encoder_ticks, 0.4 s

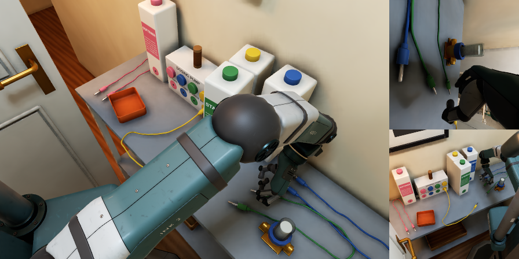R joints -18 62 72 91 122, 487 165 61, -48 38 -79, -48 -87 -13, 22, tips 16 21 106, 16 73 108, 7 43 74. Torso joints 705. Base. Camera 234 -94 760, 16 58 -80, 96 -27 -1
1838,2751,2863,3087,3440,22,16,21,106,16,73,108,7,43,74,705,0,0,2048

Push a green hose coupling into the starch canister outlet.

1838,2809,2796,3142,3533,22,16,21,106,16,73,108,7,43,74,705,0,0,2048
